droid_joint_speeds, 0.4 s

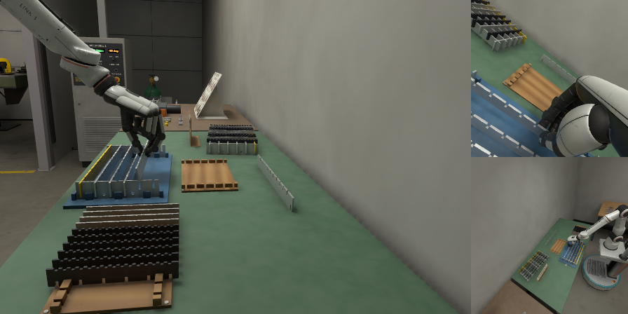R joints -23 6 129 -72 26 84, 572 156 90, 6 0 -100, 98 -17 6, 0, tips 21 56 177, 33 76 178, 9 76 177, -15 61 79, -31 60 73. Torso joints 524. Base. Camera 482 -863 344, 33 91 -26, 94 -34 2

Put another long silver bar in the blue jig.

[0.01, 0.04, -0.01, -0.06, -0.02, 0.07, 1.00, 0.000, 0.000, 0.000, 0.000, 0.000, 0.000, 0.000, 0.000, 0.000, 0.000, 0.000, 0.000, 0.000, 0.000, 0.000, 0.000, 0.000, 0.000, 0.000]
